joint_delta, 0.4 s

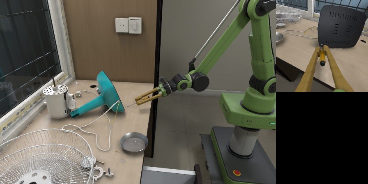R joints 69 26 145 -6 21 166, 327 -766 65, 29 -88 -37, -84 -42 34, 10. Torso joints 14. Camera 1252 -644 606, -88 -12 -46, -13 99 0

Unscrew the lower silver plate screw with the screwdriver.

R500502499499500501490
